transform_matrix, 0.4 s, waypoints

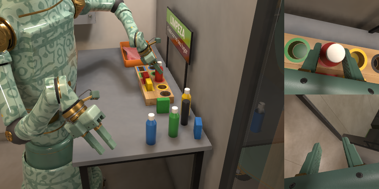R 512 -333 214, 64 0 -77, 77 -1 64, 41. L 438 412 102, 50 27 -82, 48 -88 1, 40. Base. Camera 824 -864 763, -30 80 -52, 94 35 0
right matrix: 0.005 0.766 0.643 0.512 1.000 -0.005 -0.002 -0.333 0.002 0.643 -0.766 0.214; gripper: 0.041
left matrix: 0.716 0.483 0.505 0.438 0.398 -0.876 0.273 0.412 0.574 0.006 -0.819 0.102; gripper: 0.040
base: 0.000 0.000 0.000

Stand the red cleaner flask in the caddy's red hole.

left matrix: 0.715 0.483 0.505 0.438 0.398 -0.876 0.273 0.412 0.574 0.005 -0.819 0.102; gripper: 0.055
